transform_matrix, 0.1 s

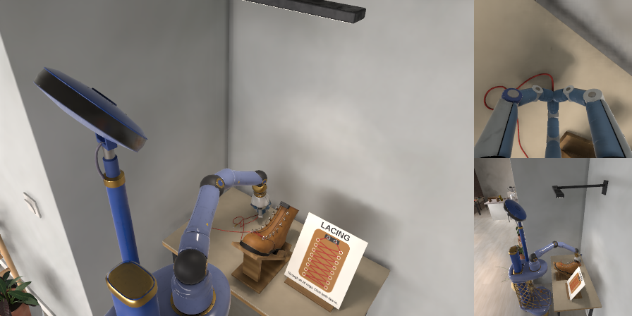R 692 143 843, 17 0 -98, 2 -100 1, 0, tips 0 -7 134, 5 4 134, -6 4 135. Base. Camera -517 -618 2174, 65 50 -57, 62 -79 2
matrix: 0.985 0.024 0.173 0.692 0.024 -1.000 -0.001 0.143 0.173 0.006 -0.985 0.843; gripper: 0.000; thumb: 0.000 -0.007 0.134; index: 0.005 0.004 0.134; middle: -0.006 0.004 0.135
base: 0.000 0.000 0.000

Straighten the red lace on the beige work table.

matrix: 0.989 0.022 0.146 0.681 0.024 -1.000 -0.007 0.154 0.146 0.011 -0.989 0.872; thumb: 0.000 -0.001 0.131; index: -0.001 -0.001 0.129; middle: 0.002 -0.001 0.129
